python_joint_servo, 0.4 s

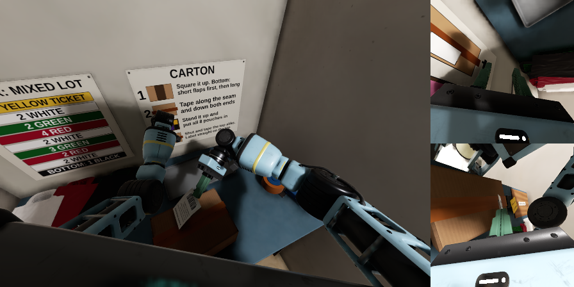R joints 74 -1 -76 61 122 -95 12, 331 107 210, -78 37 -50, -32 44 84, 0. L joints 56 -1 11 61 -36 -95 60, 597 399 148, 12 49 -87, -97 25 0, 46. Torso joints 517. Base. Head 9 41. Camera 96 13 649, 74 11 -66, 15 -99 0
right.servo_j([1.283, -0.011, -1.329, 1.063, 2.135, -1.657, 0.212])
right.gripper.move(0.000)
left.servo_j([0.978, -0.013, 0.188, 1.062, -0.636, -1.654, 1.053])
left.gripper.move(0.046)
torso.move(0.517)
base.move(0.000, 0.000, 0.000)
head.move(0.149, 0.721)

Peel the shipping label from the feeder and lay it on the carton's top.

right.servo_j([1.244, -0.012, -1.342, 1.046, 2.106, -1.644, 0.176])
head.move(0.152, 0.723)
